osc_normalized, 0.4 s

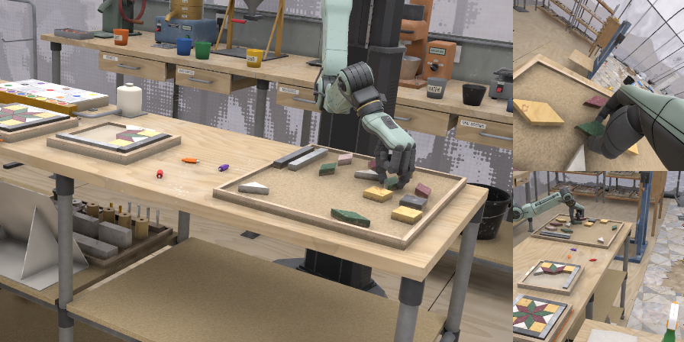R 431 490 34, 0 3 -100, 7 100 3, 15, tips 20 32 148, 21 80 150, 8 52 86, -13 49 76. Base. Camera 1836 1290 535, -71 -63 -31, -68 73 8

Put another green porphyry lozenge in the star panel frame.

[0.000, 0.001, 0.015, 0.000, 0.000, 0.000, 0.99, 0.000, 0.014, -0.003, 0.001, -0.018, -0.008, 0.000, -0.001, -0.024, 0.000, 0.006, -0.016, 0.000, 0.000, 0.000]
